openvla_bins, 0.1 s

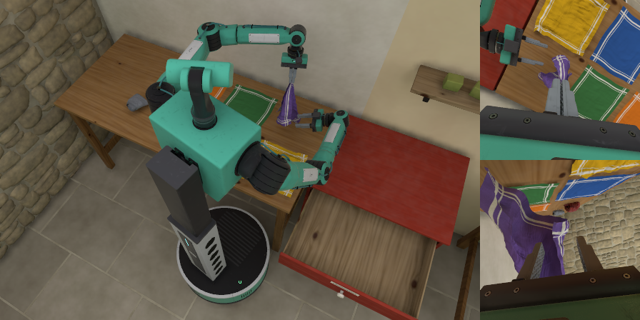R 297 -198 1770, -91 -2 40, -24 83 -50, 50. L 236 -364 1594, -1 72 69, -99 -10 10, 2. Base. Camera 2385, -4 -52 -85

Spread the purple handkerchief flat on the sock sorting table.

124 129 130 128 128 128 117 128 128 128 128 128 128 0 128 128 128
